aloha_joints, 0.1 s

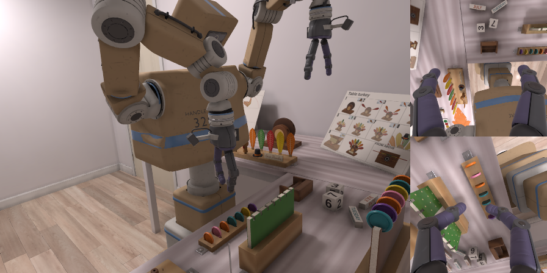R joints 138 24 -120 130 -57 25 38, 301 -193 147, 0 0 -100, -90 44 0, 32, tips 0 -29 145, 0 19 145. L joints 161 -5 -143 72 -79 81 -133, 371 172 384, 0 0 -100, 0 -100 0, 126, tips 0 75 146, 0 -74 147. Torso joints 435. Base. Camera 718 -642 424, -71 66 -25, 70 71 -8
[2.815, -0.079, -2.497, 1.259, -1.381, 1.410, -2.317, 1.00, 0.000, 0.075, 0.146, 0.000, -0.074, 0.147, 2.402, 0.417, -2.098, 2.268, -0.988, 0.443, 0.672, 0.25, 0.000, -0.029, 0.145, 0.000, 0.019, 0.145, 0.435, 0.000, 0.000, 0.000]

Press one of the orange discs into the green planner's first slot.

[2.817, -0.082, -2.503, 1.257, -1.379, 1.416, -2.320, 1.00, 0.000, 0.075, 0.146, 0.000, -0.074, 0.147, 2.342, 0.414, -2.150, 2.308, -0.955, 0.335, 0.536, 0.23, 0.000, -0.028, 0.146, 0.000, 0.027, 0.147, 0.434, 0.000, 0.000, 0.000]
